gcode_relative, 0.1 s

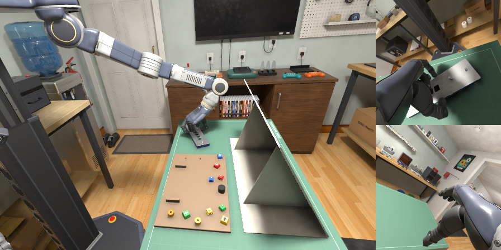R 485 -236 250, 64 -5 -77, 76 -5 64, 96, tips 15 -12 123, 21 106 124, 4 106 125, -13 107 122, -28 104 102. L 422 429 13, 0 5 -100, 75 66 3, 34, tips 15 -14 110, 17 -82 111, 6 -45 63, -10 -43 56, -22 -41 51. Base. Camera 734 -234 471, -40 77 -49, 90 43 -7

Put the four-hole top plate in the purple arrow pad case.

T2 G91 G1 X0.0 Y0.0 Z0.0 A0.0 B0.0 C0.0 S39.4
T2 M100 (thumb) 0.7 2.9 3.6
T2 M100 (index) -0.1 -1.0 4.1
T2 M100 (middle) -0.5 0.6 3.0
T2 M100 (ring) 0.1 1.3 2.2
